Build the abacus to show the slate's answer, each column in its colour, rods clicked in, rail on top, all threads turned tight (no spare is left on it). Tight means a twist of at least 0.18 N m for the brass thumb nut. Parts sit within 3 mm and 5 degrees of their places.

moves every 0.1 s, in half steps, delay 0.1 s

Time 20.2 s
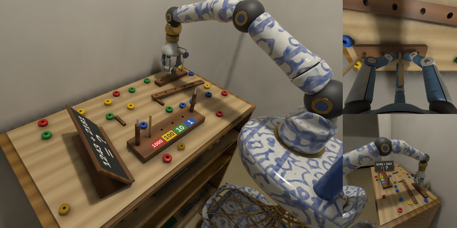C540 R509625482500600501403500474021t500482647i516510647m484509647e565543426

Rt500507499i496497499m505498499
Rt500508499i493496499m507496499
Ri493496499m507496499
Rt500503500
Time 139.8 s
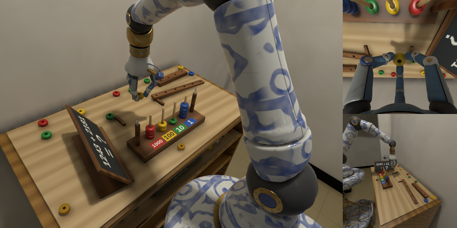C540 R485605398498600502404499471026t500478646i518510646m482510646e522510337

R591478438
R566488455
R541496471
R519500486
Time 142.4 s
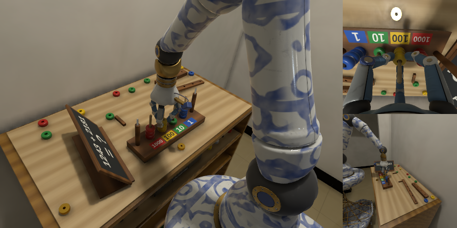C540 R504621385499600501404500471026t500479646i518510646m482511646e531504332

R500498500t500507497i490495496m509495496
R500492500t500502499i497498499m503498499
R498464502t500499500i501500500m499500500
R495436503t500499500i501501500m499501500
R483420506t500498500i501501500m499501500
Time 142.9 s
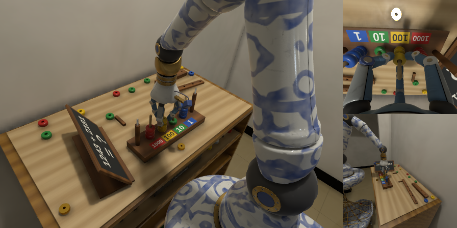C540 R504615385499600501404500471029t500477646i520511646m481511647e534502329

R469422509t500498500i501501500m498501500
R446440514500500500500t500496500i505503500m494503500
R425464520500500502500t500492500i509505500m491505500
R405490526e444526524
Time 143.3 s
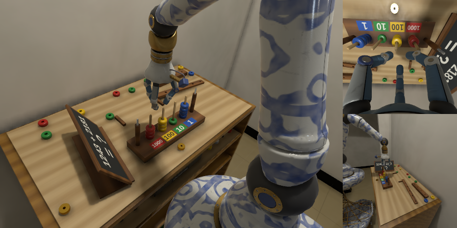C540 R497601387499600501404500471035t500474646i522512646m478512646e535501326

R392512529500502502500
R382530531502502502500t500498500
R378544532503502504500
R376554532
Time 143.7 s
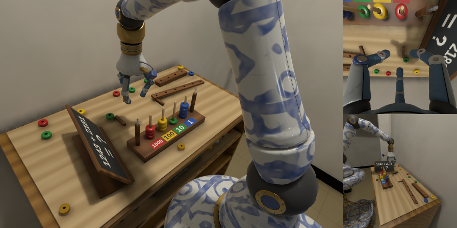C540 R474602393499600501404499472051t500467646i529516646m471516647e520509334

R378560532503502504500
R382564531503502505500
R386566530
R396564530
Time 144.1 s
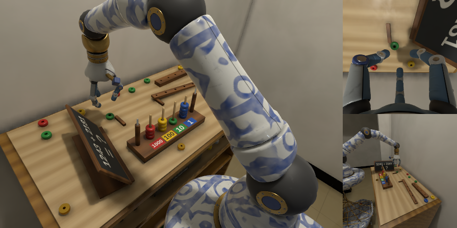C540 R445616401497600503404498473051t500466646i529517646m471517647e499534346

R407560526503500505500
R430544519
R452530514
R477516507
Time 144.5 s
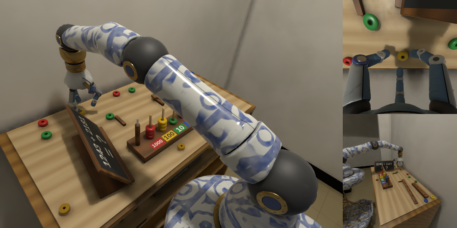C540 R428626406496600503404497473051t500466646i529517646m471517647e492554351

R493506504500502502500
hold
hold
hold
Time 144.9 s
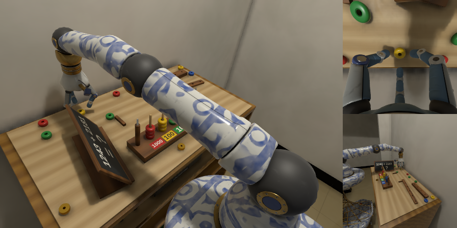C540 R425628407495600504404496474051t500466646i529517646m471517647e490561353

hold
hold
R500512500t500505500i496498500m504498500
R500526500502500502500
R500530500t500505500i496498500m504498500
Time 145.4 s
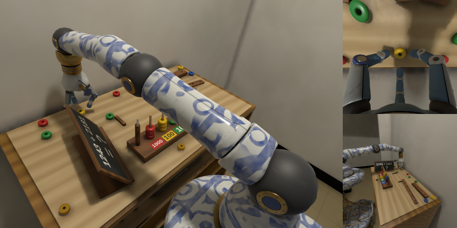C540 R425629407495600504404496474049t500467646i529516646m472516647e490561353

R502524498t500504500i496498500m504498500
R502518500t500504500i496498500m504498500
R500508500t500504500i496498500m504498500
R500504500t500504500i496498500m504497500
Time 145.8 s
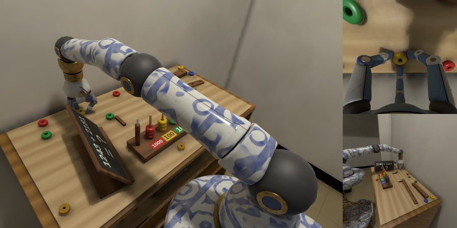C540 R425635407495600505404496474036t500474646i523513646m477513647e490561352

Rt500504500i496498500m504497500
Rt500504500i496498500m504497500
Rt500502500i496497500m504498500
Rt500503499i495497498m505498498
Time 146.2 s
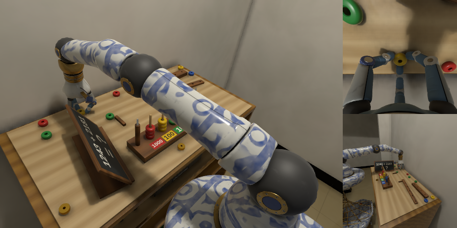C540 R425635407494600505404496474029t500478647i520512647m480511647e490561352

Rt500507497i491494495m510495495
Rt500511495i486492492m514492492
hold
Ri487493494m512493494
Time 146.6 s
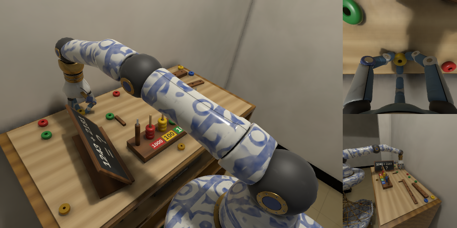C540 R425635407494600505404496474026t500479646i518511646m482510646e490561352

hold
R500496500
R502478500
R510458498
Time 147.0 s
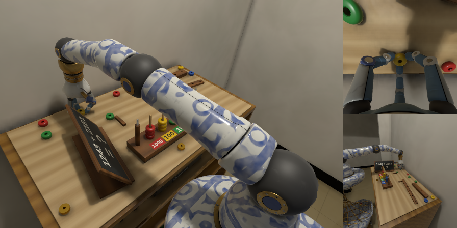C540 R425634407494600505404496474026t500479646i518511646m482510646e490560352

R537446490
R568440482498500498500
R595436474
R612438470497500496500e561374459
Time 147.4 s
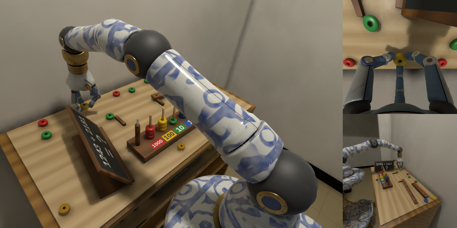C540 R433624405494600504404496474026t500479646i518511646m482510646e495544349

R622442468
R624446468497500495500i488492494
R626452469
R628456467497500495500
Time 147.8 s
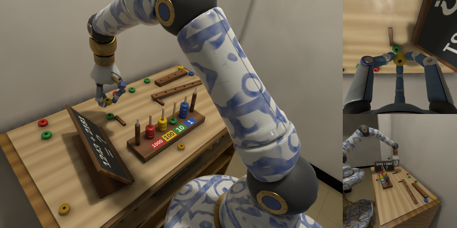C540 R458612398495600504404496474026t500479646i518511646m482510646e510518340

R628460467497500495500
R624464468497500495500
R614472470497500495500
R601480475
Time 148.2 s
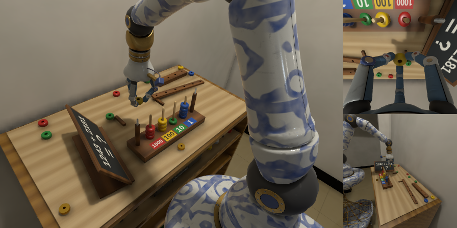C540 R486604390497600502403498474026t500479646i518511646m482510646e528504330

R576488482497500496500
R549496488497500496500
R523500495
hold
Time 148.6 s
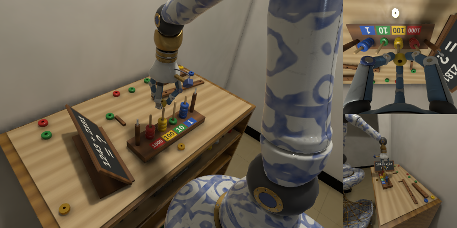C540 R503601385499600501403499474026t500479646i518511646m482510646e538499324

hold
hold
hold
hold
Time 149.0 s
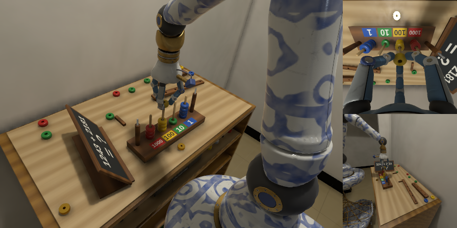C540 R504601385500600501403500474026t500479646i518511646m482510646e538499324

hold
R500506500
R502512502
R502516502
R500518500i488491494
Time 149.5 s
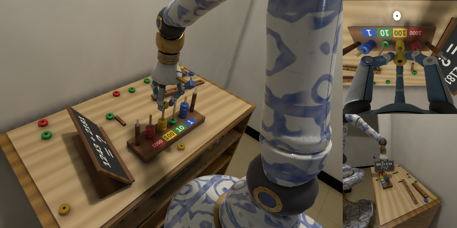C540 R504603385500600501403500474026t500479646i518511646m482510646e537499324

R500526500
R500536500
R500542500
R500542500
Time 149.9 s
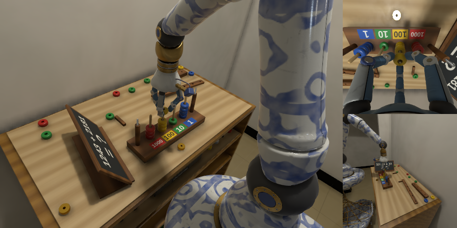C540 R504611385500600501403500474026t500479646i519510646m482510646e534501328

R502534500
R502522500
R500510498
hold
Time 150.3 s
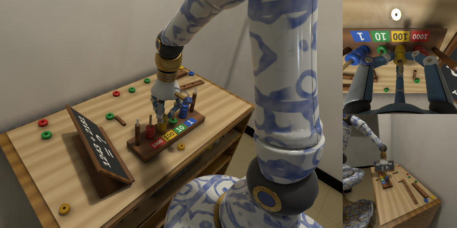C540 R504617385500600501403500474026t500479646i519510646m482510646e533502330

hold
Rm511493495
Rt500508496i491494495m508495496
R500498500t500503499i497498499m503498499
R498492502t500499500i501500500m500501500
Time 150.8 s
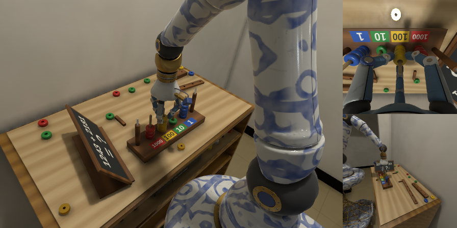C540 R504617385500600501403500474026t500478646i519510646m482510646e532502330

R495466503500498500500t500499500i501501500m499501500
R487442505500496500500t500498500i501501500m499501500
R473436510500494500500t500498500i501501500m498501500
R460444515500490500500t500495500i504502500m494503500
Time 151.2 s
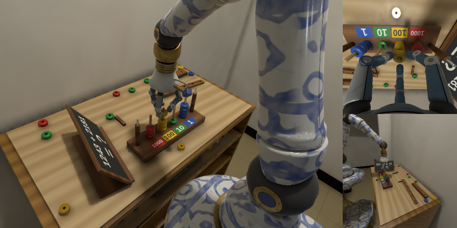C540 R501606387499600501404500471032t500475647i521512647m481511646e535501327

R443472520500486500500t500491500i508505500m490505500
R426502528500482500500e453526528
R411532533500478500500e433542543
R401552535500476500500m498502500
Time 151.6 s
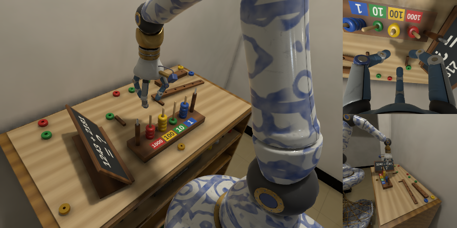C540 R488604391500600501408500461049t500467647i528516647m472516646e529503330

R397568536500474502500
R398576538500474502500
R405576534500476502500
R414570530500480502500
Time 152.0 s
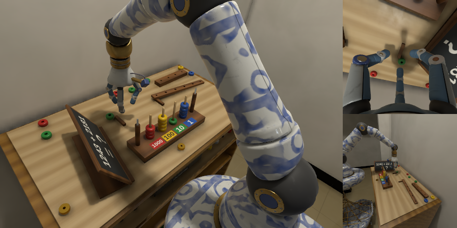C540 R464620400501600500419501442051t500466647i529517647m471517646e510522345

R436552524500484502500
R461532517503490504500
R481516508
hold
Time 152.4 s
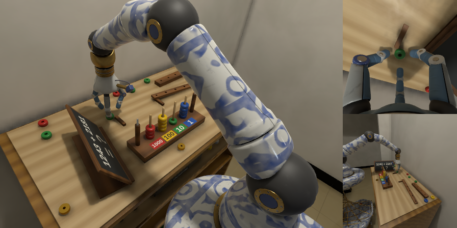C540 R454628404500600500424500435051t500466647i529517647m471517646e504532350

hold
R502498500500500500500
hold
hold
R500500500
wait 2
R500514500t500505500i495497500m504498500
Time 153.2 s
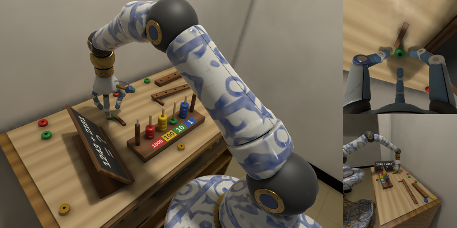C540 R453628404500600501424500435051t500466647i529517647m471517646e504533350

R502528500
R502532500t500505500m504498500
R502528500t500505500i495497500m504497500
R500518500t500505500i495497500
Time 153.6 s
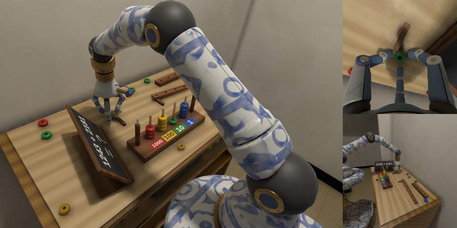C540 R454633404500600500424500435041t500472647i524514647m475515646e503535351

R500510500t500505500i495497500m504497500
Rt500505500i495497500m504498500
Rt500505500i495497500m504498500
Rt500505500i495497500m504498500
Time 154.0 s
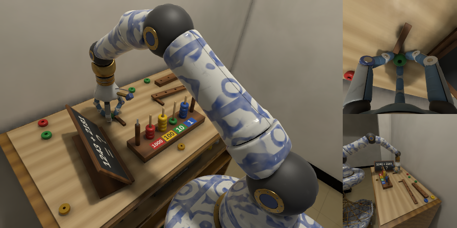C540 R453635404500600501424500435029t500478647i519511647m479512646e502536352

Rt500503499i496498498m503498499
Rt500506497i491495495m508495496
Rt500510495i486492492m513492493
Rt500511495m514492493
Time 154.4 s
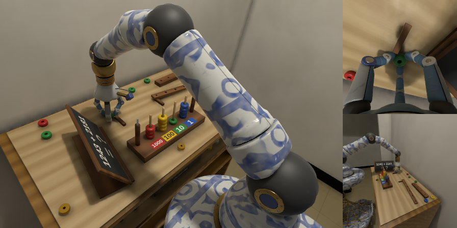C540 R453635404500600501424500435027t500479647i517510647m480511646e502536352

hold
R500500500
hold
R500496500
R500472500
R506448499
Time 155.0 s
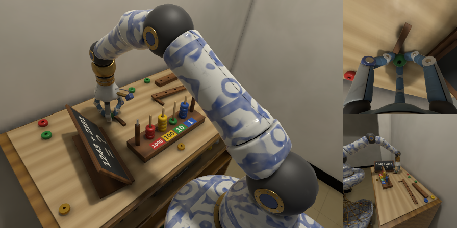C540 R453635404500600501424500435026t500480647i517510646m480511646e503535351

R530434496500506500500
R560430492500512500500
R585426488500518500500e552424465
R603428484498522500500e561424459
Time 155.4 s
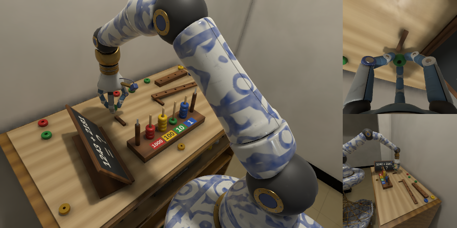C540 R460622403499600501421500439026t500480646i517510646m480511646e508526348

R615434482498524498500
R621440483500524498500
R623448482500524498500
R621456483498526498500
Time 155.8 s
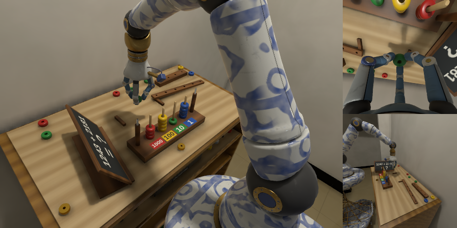C540 R484608399499600501411499454026t500480646i517510646m480511646e523509338

R611468485498524498500
R597480486500520498500
R571492489499514496500
R544500495500508498500
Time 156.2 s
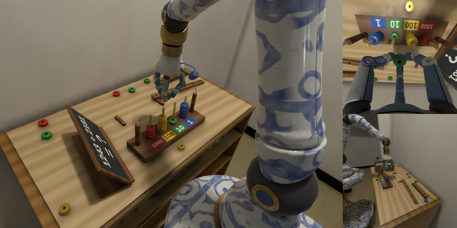C540 R508601395498600501405499470026t500480646i517510646m480511646e537501329

R520504500500504498500
hold
R500500500
hold
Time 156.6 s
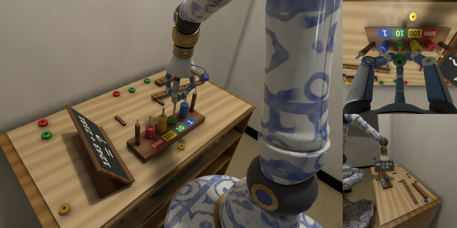C540 R514602395500600501404500474026t500480646i517510646m480511646e539500328

Ri488492494m513492494
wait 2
R500504500
R500510500
R500516498
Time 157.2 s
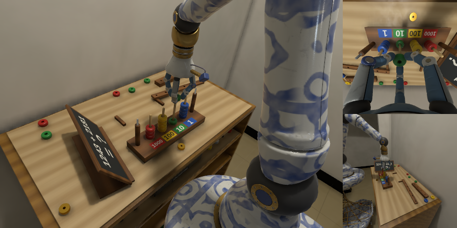C540 R514602395500600501404500473026t500480647i517510646m480511646e538500329

R500520498
R500526500
R500536500
R500548500
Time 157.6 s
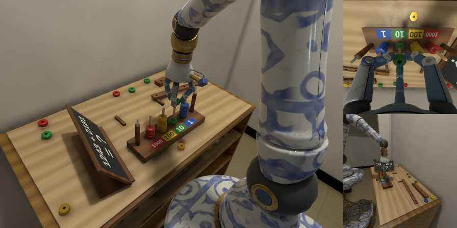C540 R514606395500600501404500473026t500480647i517510646m480511646e537501330

R500554500
R502558500
R502556500
R500542500
